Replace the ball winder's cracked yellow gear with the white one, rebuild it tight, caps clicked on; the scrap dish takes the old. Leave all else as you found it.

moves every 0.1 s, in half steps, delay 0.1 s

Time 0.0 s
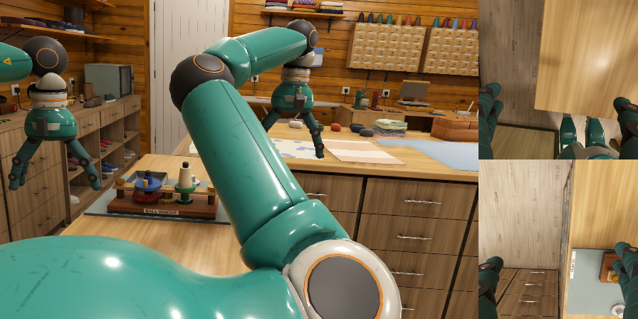C517 R533549432500600500400500493126t500425646i512574647m488574647e490513374 L417565406500600500600500509126t500575645i512426647m488426647e361521359

hold
R504500501
R524496503501506496500
R556490503501514489500e524508522
R591484503499520484500e540514533
R621482497498526480500e556520543
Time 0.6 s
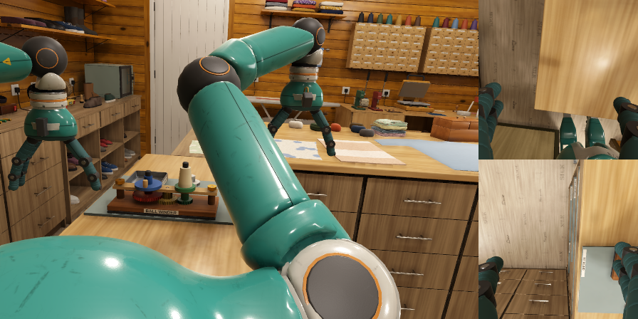C517 R541547432506600500400506500126t500425646i512574647m488574647e493514376 L417565406500600500600500509126t500575645i512426647m488426647e361521359

R641476489497532471500e565524547
R648472478494536466500e568530543
R645468467490536463500e572534542
R632468460488534462500e568538537
R611470461487530464500e564536530
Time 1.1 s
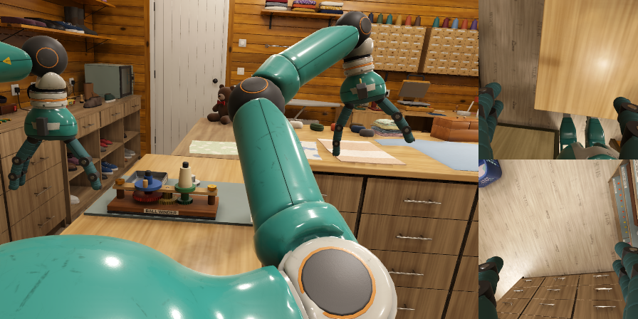C517 R580539427533594488411535528126t500425646i512574647m488574647e511520388 L417565406500600500600500509126t500575645i512426647m488426647e361520359

R587470462488524470500e553528521
R560478471491518478500e538522513
R532486482493510485500e519514509
R511494494
R502500499
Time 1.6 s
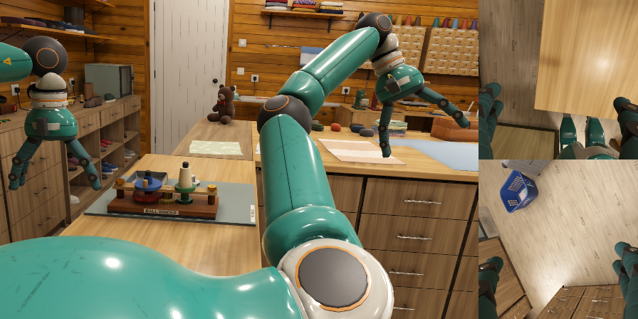C517 R598533419548583473426555539126t500425646i512574647m488574647e523527394 L417565406500600500600500509126t500575645i512426647m488426647e361521359

hold
hold
R544484465488518481500t500504500i500496500m500496500 Lt500496500i500504500m500504500
R585468431478536463500t500512500i500488500m500488500 Lt500488500i500512500m500512500
R589462424474540458500 Lt500488500i500512500m500512500
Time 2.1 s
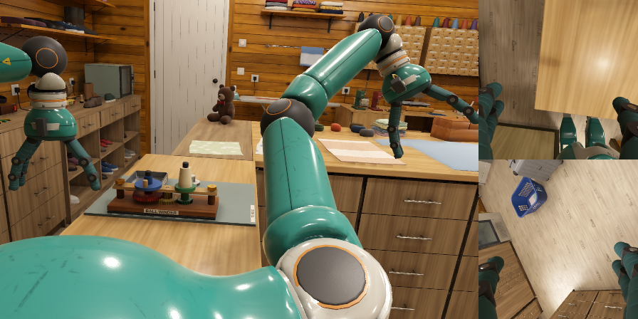C517 R604531413553576464436564541126t500427646i512571647m488571647e525529394 L416565406500600500600500509126t500573646i512428647m488428647e361521359

R570456430472538458500t500510499i500489499m500489499 Lt500490500i500511500m500511500
R554446433467538456500t500507499i500490499m500490499 Lt500493500i500511500m500511500
R544440434464538453500t500506500i500489500m500489500 Lt500494500i500511500m500511500
R530440442465534455500t500506500i500488500m500488500 Lt500494500i500511500m500511500
R517442455465532456500t500506500i500487500m500487500 Lt500494500i500511500m500511500
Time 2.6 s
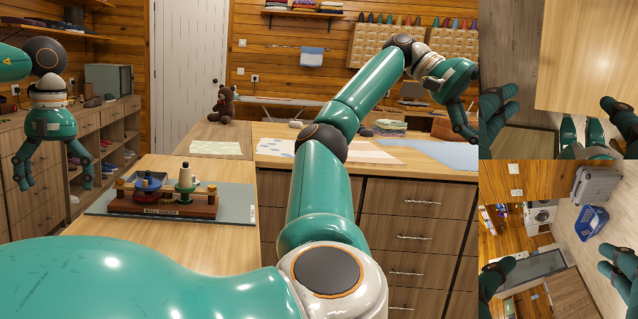C517 R621516393557536427484593533094t500442645i512553646m488553646e542539397 L417565406500600500600500509094t500558646i512447647m488447647e361521359

R506442465463530457500t500508500i500488500m500488500 Lt500493500i500511500m500511500
R498444473463530457500t500508500i500488500m500488500 Lt500492500i500511500m500511500
R489446485461530458500t500509500i500488500m500488500 Lt500491500i500512500m500512500
R481448493460528458500t500509500i500488500m500488500 Lt500491500i500512500m500512500
R472450505456530455500t500509500i500488500m500488500 Lt500491500i500505500m500505500
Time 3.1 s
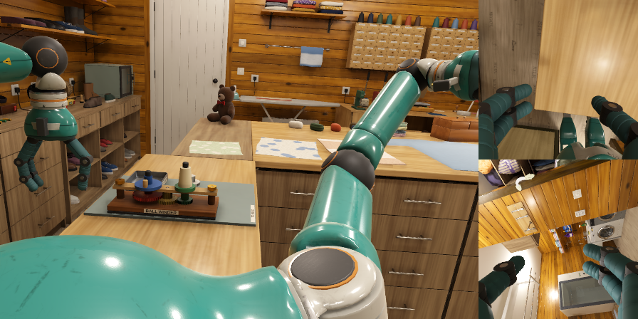C517 R621500386541492409524597502068t500452646i512537647m488537647e555549396 L417565406500600500600500509070t500548646i512461647m488461647e361521359

R466454517451532452500t500509500i500489500m500489500 Lt500492500i500505500m500505500
R463466529452530454500t500512500i500495500m500495500 Lt500489500i500503500m500503500
R465478534455526458500t500512500i500496500m500496500 Lt500496499i500505499m500505499
R466488538459524463500t500512500 Lt500480495i500517496m500517496
R469498541460522467500t500504499i500496499m500496499 Lt500497499i500502499m500502499
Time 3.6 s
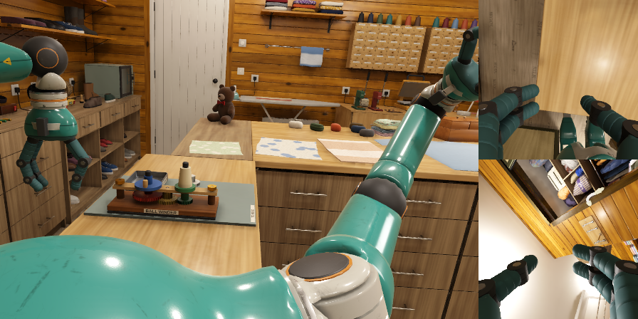C517 R609488393499441420556566450038t500469646i512524647m488524647e568560390 L417565406500600500600500509047t500535646i512471647m488471647e361521359

R471508547457522463500t500518494i500484495m500484495 Lt500483496i500510498m500510498
R471518555454524460500t500503500i500498500m500498500 Lt500504502i500492502m500492502
R475530560452526461500t500516495i500490497m500490497 Lt500504502
R475536560452524463500t500496503i500508503m500508503
R457532558461516462500t500496502
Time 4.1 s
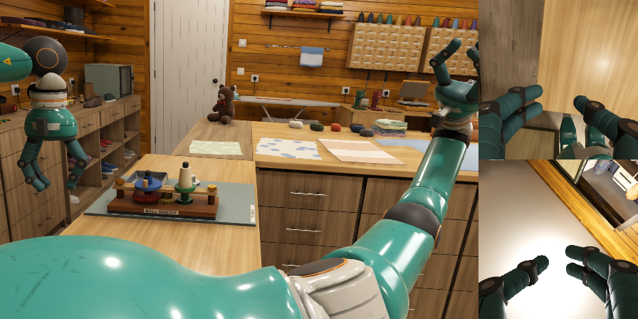C517 R600493408459421455556517419014t500483643i512515644m488515644e581568382 L417565406500600500600500509038t500528645i512473647m488473647e361521359

R433524553471506463500i500508502m500508502
R401512546482496464500
R377504541490488461500
R365504532496486459500e467488529
R366506526497486459500e465486528
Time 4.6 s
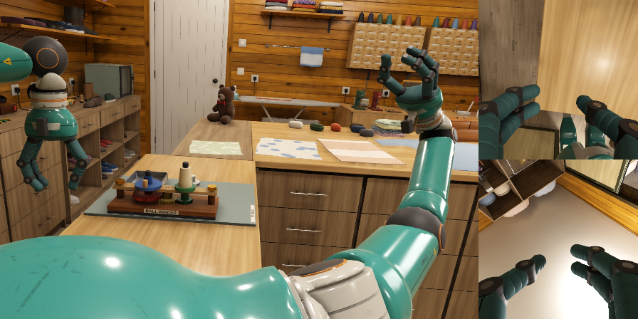C517 R575498422432434469556480420028t500477645i512522646m488522646e582569381 L417565406500600500600500509042t500530646i512471647m488471647e361521359

R368512519497488457500e471484526
R370516512499488456500e469484522
R373520504501488456500
R377526501503490455500
R384530497505490456500
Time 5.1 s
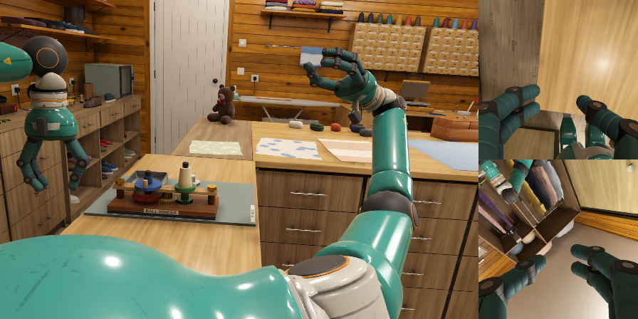C517 R539503425415465460553457426028t500477645i512523646m488523646e573565388 L417565406500600500600500509042t500530646i512471647m488471647e361520359

R386534492507492456500
R384542486510492451500
R383550481512492446500
R390556478515492443500
R400560477517494442500
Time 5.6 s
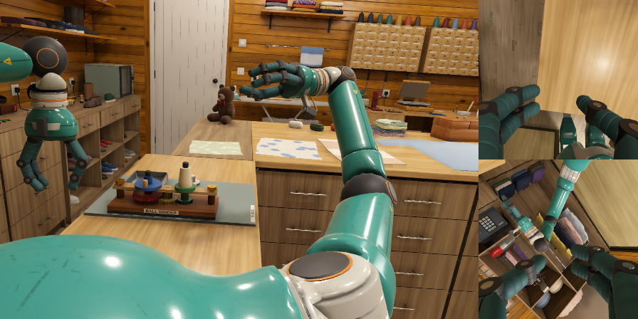C517 R507516421413510451535443426028t500477645i512523646m488523646e565559392 L417565406500600500600500509042t500530646i512471647m488471647e361520359

R411566476522494438500
R419574477528494437500e480442502
R438570482529496438500e492432494
R456564487529500445500e493434490
R470558491531500446500e488434489
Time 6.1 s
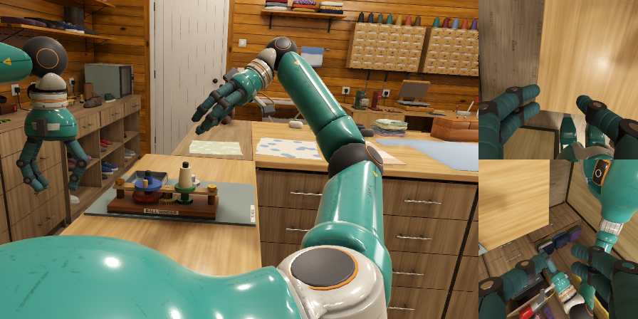C517 R486536415438565456508450414028t500477645i512523646m488523646e557546394 L417565406500600500600500509042t500530646i512471647m488471647e361521359

R482556497533500445500e485430486
R495550504537500444500e485418478
R505546509543500442500e481420474
R517534514543500444500e478422471
R522522516537500452500e480438475
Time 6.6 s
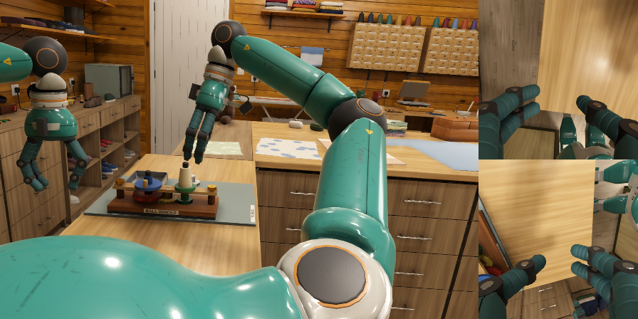C517 R485550416482597486490484402028t500477645i512523646m488523646e553526389 L417565406500600500600500509042t500530646i512471647m488471647e361521359

R516510512523500472500
R506504505
R501502502502500499500
hold
hold
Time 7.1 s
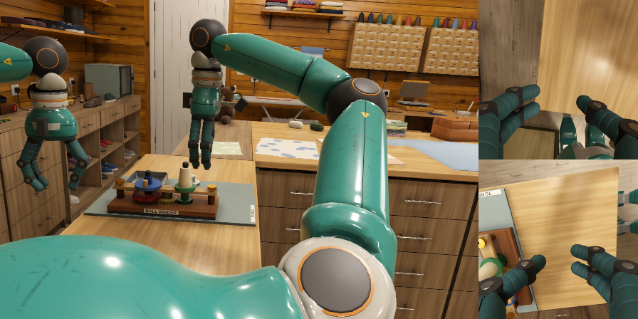C517 R488553419500600500488500401028t500477645i512523646m488523646e551518386 L417565406500600500600500509042t500530646i512471647m488471647e361520359

R475504493500496500500 L512496517500494500500
R446508488500490500500 L524492536500488500500
R425512482499486498500 L533490550500482500500
R414514479500484500500 L538488559500478500500
R409514476500482500500 L541488563500478500500
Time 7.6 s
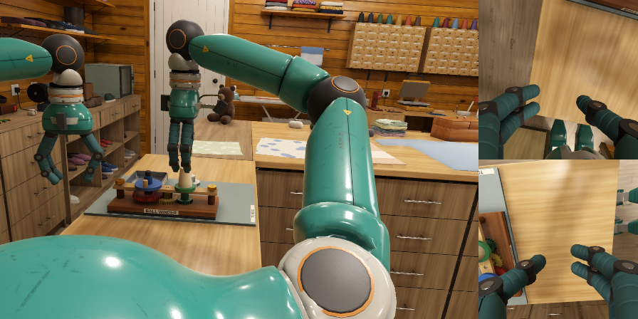C517 R475554416500600500496500400028t500477645i512523646m488523646e543518388 L422563415500600499598500519042t500530646i512471647m488471647e367520364

R409514478500482500500 L541488563503478501500
R411514478500482500500 L538488561503478501500
R416514478501482502500 L537486557502480499500
R429510482501486502500 L532490547500484500500
R450508487501490502500 L523492533500490500500
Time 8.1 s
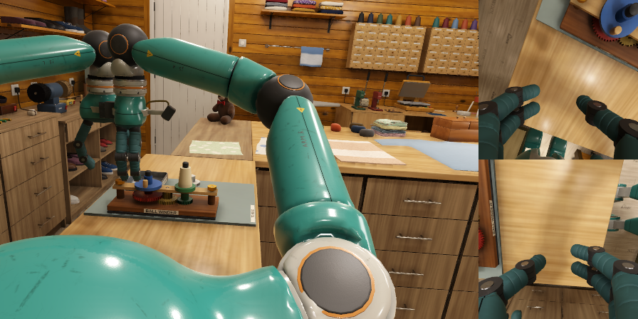C517 R451558410500600500513500401028t500477645i512523646m488523646e522519389 L432560431500600500592500538042t500530646i512471647m488471647e385519375

R472504492 L512496517502494499500
R491502497500498500500
R500500500
hold
hold
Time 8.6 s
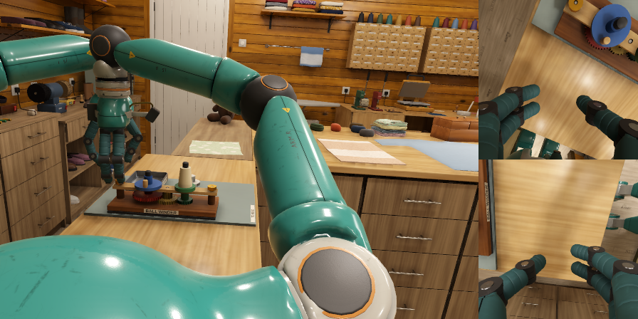C517 R446559408500600500517500401028t500477645i512523646m488523646e516519389 L435559434500600500591500542042t500530646i512471647m488471647e391519377

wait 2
B500501498
B499503496
B499505495
B498506493
B498508491
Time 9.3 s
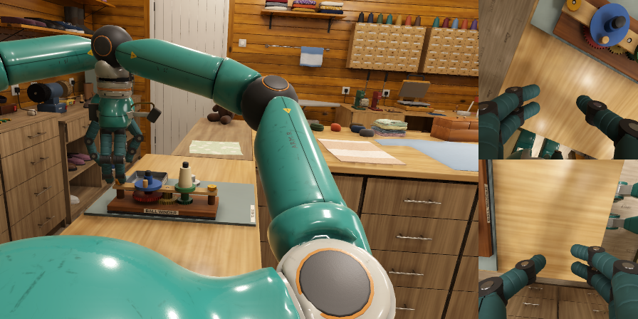C517 R447559408500600500516500401028t500477645i512523646m488523646e516519388 L435559434500600500591500541042t500530646i512471647m488471647e390519377

B498509489
B498511487
B497512485
B497513484
B496515482
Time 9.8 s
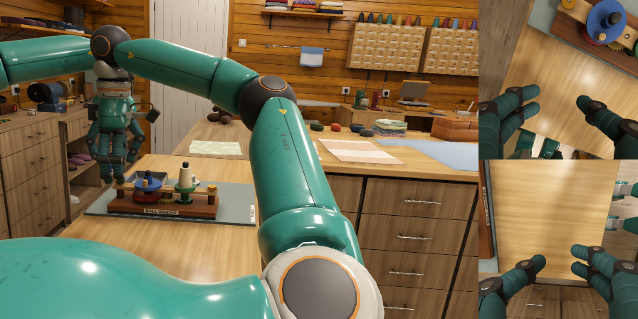C517 R447559408500600500511500401028t500477645i512523646m488523646e515519384 L436559434500600500593500537042t500530646i512471647m488471647e389519379

B496517480
B496518479
B496519477
B495520475
B495522474
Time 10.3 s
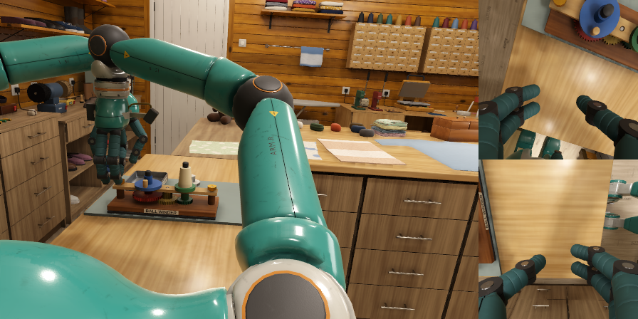C517 R446559407500600500503500400028t500477645i512523646m488523646e513519378 L438559434500600500595500530042t500530646i512471647m488471647e387519383

B495523473
B495525471
B494526469
B494527467
B494528466
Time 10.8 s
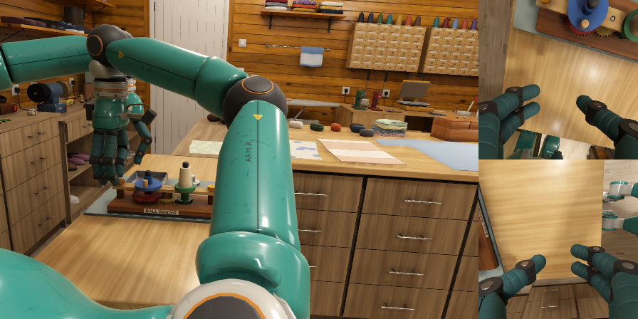C517 R446559406500600500493500400028t500477645i512523646m488523646e509519370 L441559433500600500598500519042t500530646i512471647m488471647e384519388

B494529465
B494530464
B493531463
B493533462
B493534460
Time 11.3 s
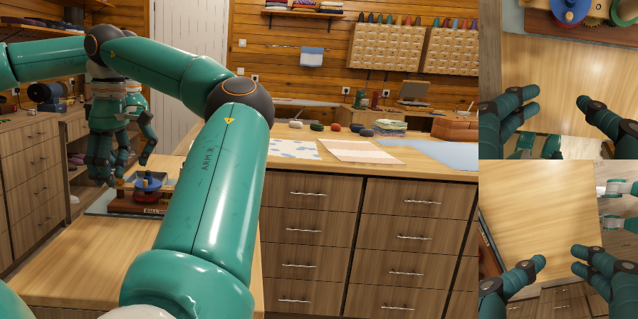C517 R446559404500600500479500402028t500477645i512523646m488523646e503519360 L444559432500600500600500506042t500530646i512471647m488471647e382519395

B493534459
B493535458
B492536457
B492537456
B492537456
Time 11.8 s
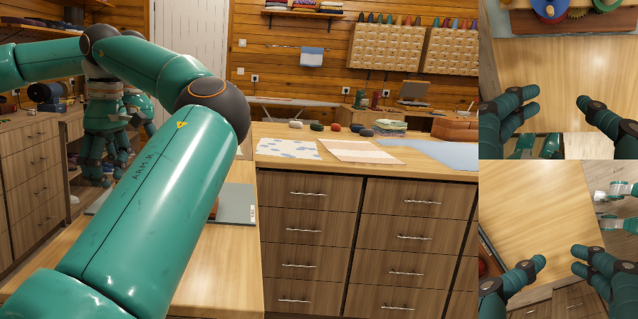C517 R445559402500600500464500407028t500477645i512523646m488523646e495519350 L448559430500600500599500490042t500530646i512471647m488471647e381519403

B492538455
B492538454
B492539453
B492540453
B492540452
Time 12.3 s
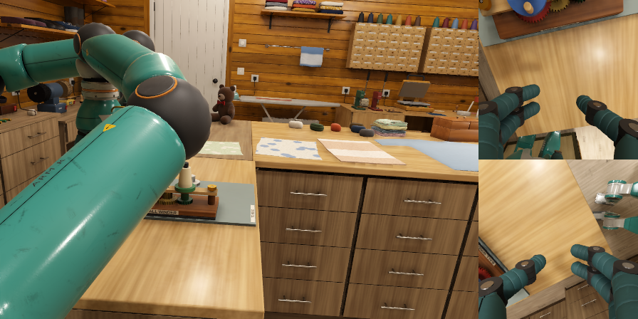C517 R444559400500600500450501413028t500477645i512523646m488523646e484519340 L451559428500600500597500474042t500530646i512471647m488471647e381519413

B492540452
B492541451
B492541451
B492541451
B492541451
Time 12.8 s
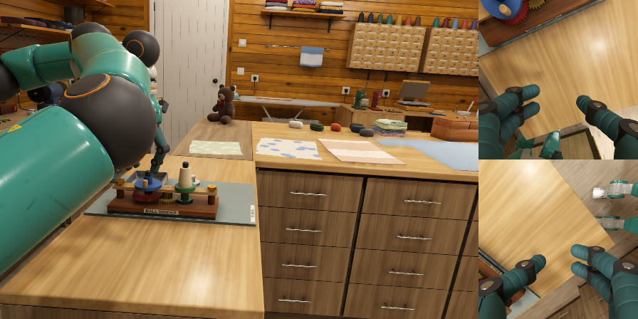C517 R442559398500600500433501425028t500477645i512523646m488523646e470519332 L455559424500600500589500455042t500530646i512471647m488471647e382519422

B492541451
B491541451
B491542451
B492542451
B492541451
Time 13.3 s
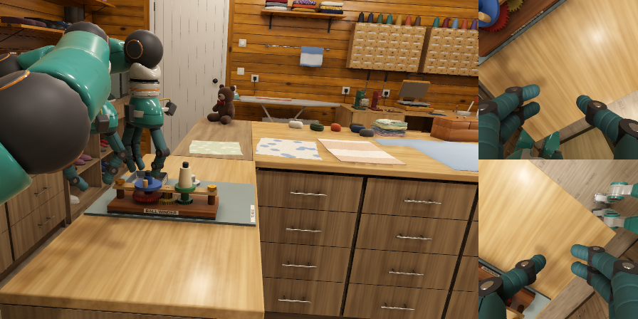C517 R440559397500600500421501439028t500477645i512523646m488523646e455519326 L457559420500600500580500439042t500530646i512471647m488471647e386519432

B492540451
B492540451
B492540452
B491540453
B492540453
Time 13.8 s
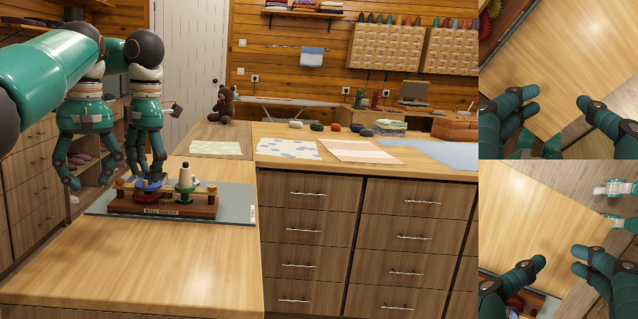C517 R438559396500600500411501455028t500477645i512523646m488523646e440519324 L459559415500600500567500426042t500530646i512471647m488471647e391519440

B492539453
B492538454
B492537456
B492537456
B493537457
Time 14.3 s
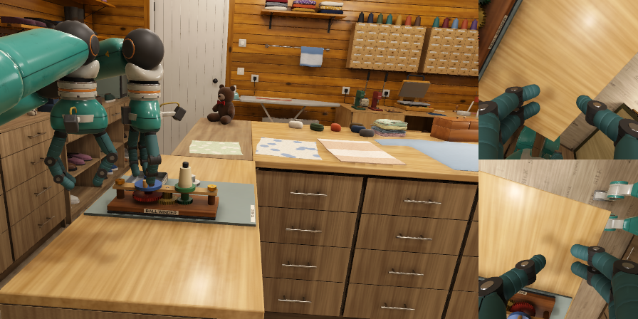C517 R436559396500600500404501471028t500477645i512523646m488523646e425519324 L460559411500600500553500415042t500530646i512471647m488471647e398519447

B493536457
B493535458
B493534460
B493532461
B493531462
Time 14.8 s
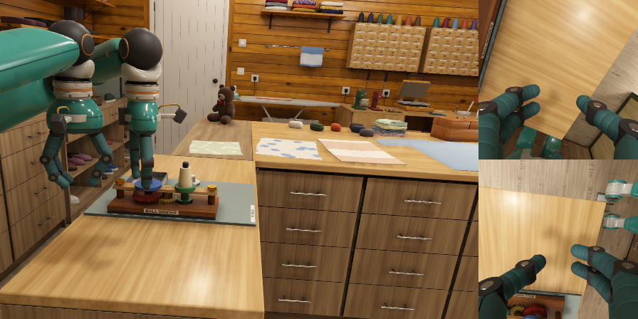C517 R434559396500600500401500486028t500477645i512523646m488523646e412519327 L460559407500600500540500408042t500530646i512471647m488471647e404519453

B493531463
B493530464
B494529466
B494528467
B494526468
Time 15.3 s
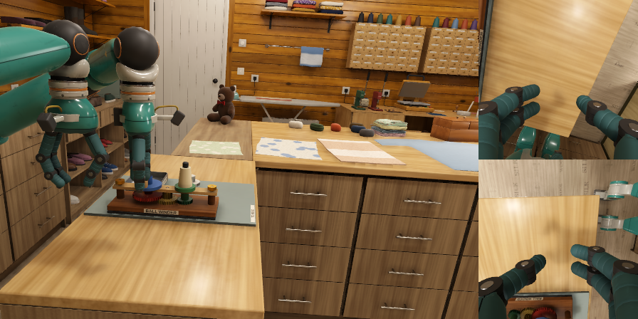C517 R432559396501600500400501501028t500477645i512523646m488523646e400519331 L459559403500600500525500403042t500530646i512471647m488471647e411519456

B495525470
B495524472
B495523473
B495521474
B495520476
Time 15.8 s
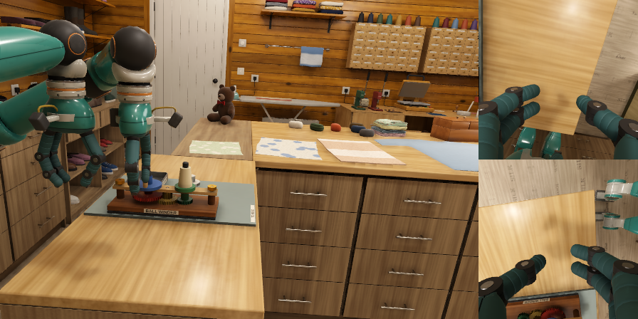C517 R431559396500600500401500513028t500477645i512523646m488523646e392519335 L459559400500600500514500401042t500530646i512471647m488471647e416519459

B496519478
B496517479
B496516481
B497514483
B497513484
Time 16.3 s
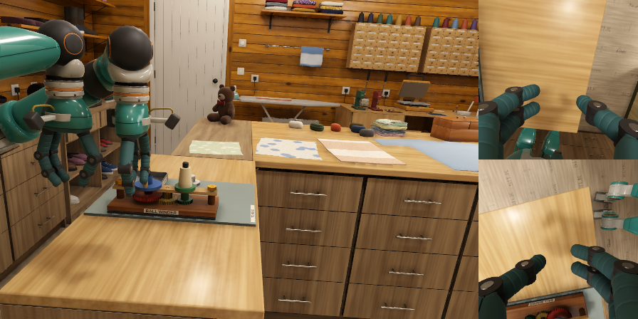C517 R430559396500600500402500521028t500477645i512523646m488523646e386519339 L458559398500600500506500400042t500530646i512471647m488471647e421519460

B497512486
B498510488
B498508490
B498507492
B499505494
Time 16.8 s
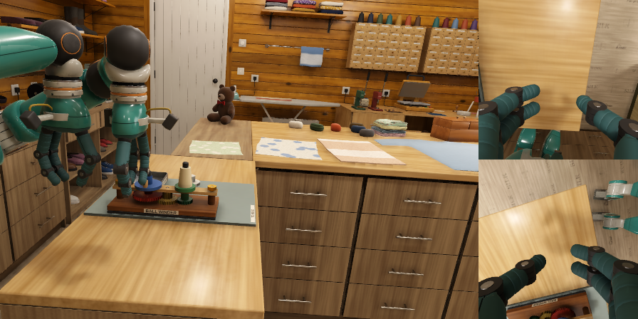C517 R429559397500600500403500526028t500477645i512523646m488523646e382519341 L457559397500600500501500400042t500530646i512471647m488471647e423519461

B499504495
hold
hold
B500503500
B499507500
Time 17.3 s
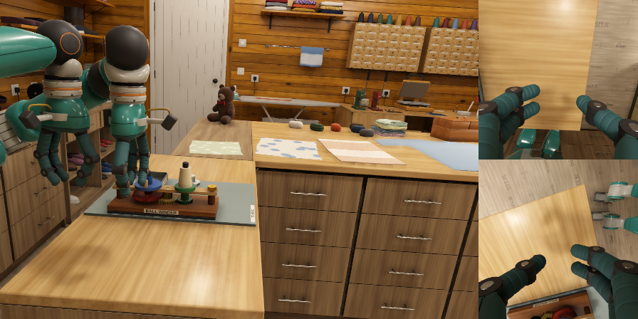C517 R429559397500600500404500527028t500477645i512523646m488523646e381519342 L457559397500600500499500400042t500530646i512471647m488471647e424519461

B499511500
B498515500
B498519499
B497523499
B497526500
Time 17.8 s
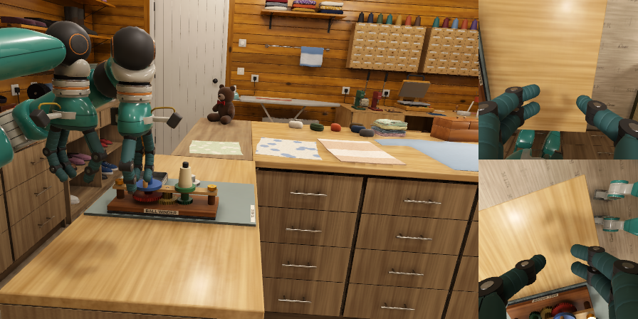C517 R430559403500600500404500527028t500477645i512523646m488523646e383519348 L459559403500600500499500400042t500530646i512471647m488471647e426519467

B497529500
B497532500
B496534500
B496535500
B496536500
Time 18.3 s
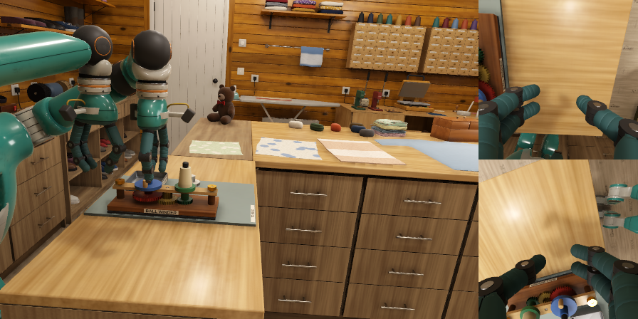C517 R435559419500600500404500527028t500477645i512523646m488523646e387519364 L463559418500600500499500400042t500530646i512471647m488471647e430519483

B496537500
B495538500
B495538500
B496537500
B496535499
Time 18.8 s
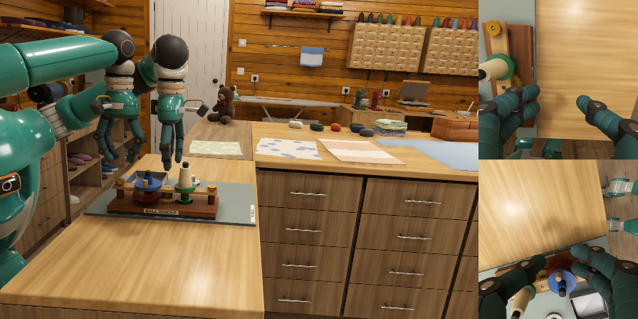C517 R439559439500600500404500527028t500477645i512523646m488523646e392519384 L468559439500600500499500400042t500530646i512471647m488471647e435519503

B496533499
B497531500
B497529500
B497526500
B497522500
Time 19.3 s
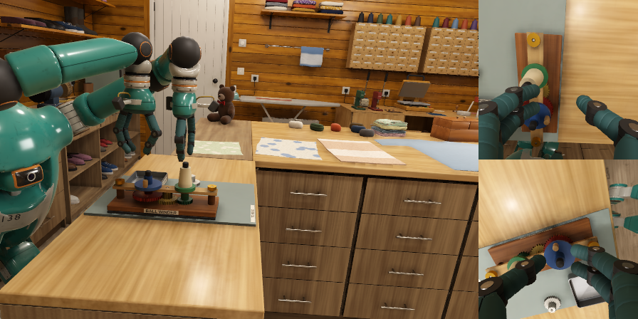C517 R444559456500600500404500527028t500477645i512523646m488523646e396519402 L472559456500600500499500400042t500530646i512471647m488471647e440519520

B498519500
B498515500
B499511500
B500506500
hold
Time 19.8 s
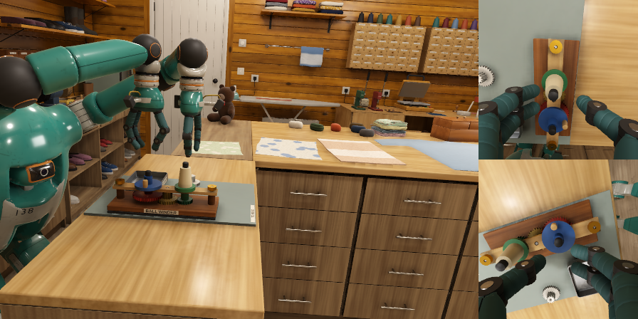C517 R446559466500600500404500527028t500477645i512523646m488523646e399519411 L475559466500600500499500400042t500530646i512471647m488471647e442519530

hold
hold
hold
hold
hold
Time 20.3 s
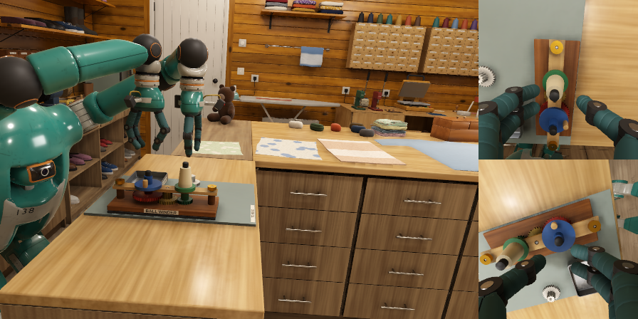C517 R447559466500600500404500527028t500477645i512523646m488523646e399519411 L475559466500600500499500400042t500530646i512471647m488471647e442519530

hold
R502524499 L492512502
R504548499 L484522503
R504554499501500502500 L485524505
R502544499 L486520502
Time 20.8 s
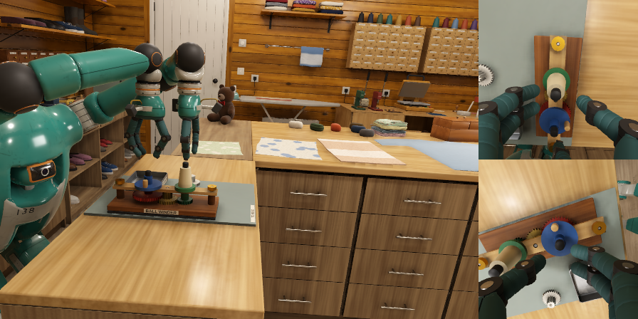C517 R447566466500600500404500527028t500477645i512523646m488523646e400522410 L473562466500600500499500400042t500530646i512471647m488471647e443520532

R501526502
R500508500 L496502501
hold
L500500500
R500502500 L502504499
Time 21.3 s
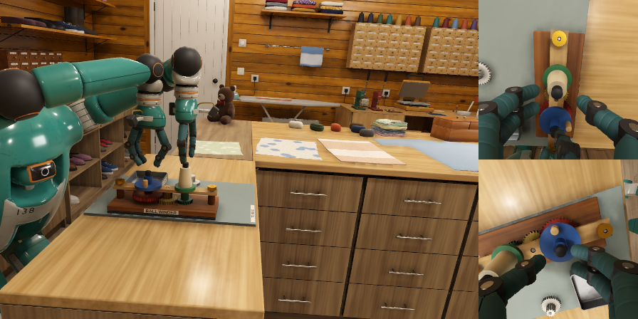C517 R447570466500600500404500527028t500477645i512523646m488523646e401524409 L471564466500600500499500400042t500530646i512471647m488471647e443520534

R501516502 L502524499
R501534502 L502548499
R500542500 L502562499
R500542500 L500562500
R500534500 L500552500
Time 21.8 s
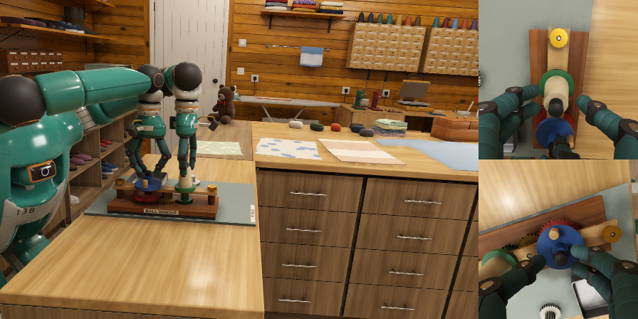C517 R447577466500600500404500527028t500477645i512523646m488523646e402527408 L472575466500600500499500400042t500530646i512471647m488471647e445524535

R500526500 L501538502
R500512500 L500520500
hold
hold
R500500500
Rt500504500i500496500m500496500 Lt500495500i500505500m500505500
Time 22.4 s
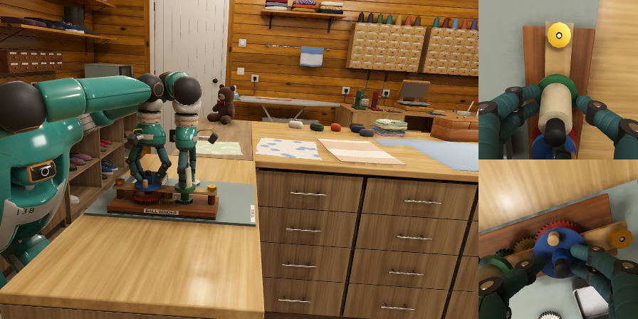C517 R447582466500600500404500527028t500477645i512523646m488523646e403530407 L472582466500600500499500400042t500530646i512471647m488471647e447527536

R500502500t500505500i500495500m500495500 L501498502
Lt500494500i500505500m500505500
R500502500t500505500i500495500m500495500 Lt500494500i500505500m500505500
Rt500505500i500495500m500495500 Lt500494500i500505500m500505500
Rt500505500i500495500m500495500 Lt500499500i500505500m500505500
